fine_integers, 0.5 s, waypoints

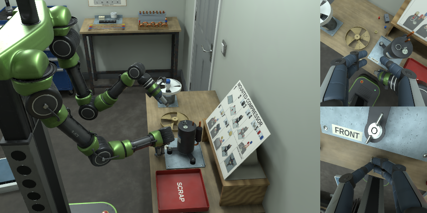R 503 99 844, -4 13 -99, 32 -94 -14, 0, tips 0 -8 145, 12 5 147, -12 7 146. L 543 192 1118, 47 24 -85, 46 -89 0, 29, tips 0 23 146, 12 -22 146, -12 -22 147. Base. Camera 419 -1080 2017, 6 81 -59, 100 -8 1
50322,9917,84368,-29594,-4985,278,0,0,-769,14480,1152,550,14656,-1151,684,14615,54281,19242,111828,-28178,-6917,-8073,2861,0,2331,14564,1152,-2243,14642,-1151,-2236,14664,0,0,0

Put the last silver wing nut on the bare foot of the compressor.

50049,9806,85505,-29593,-4984,275,0,0,157,14003,1151,-350,14256,-1151,27,14326,54274,19235,111840,-28176,-6917,-8074,2904,0,2358,14571,1151,-2297,14648,-1152,-2209,14670,3,-1,0
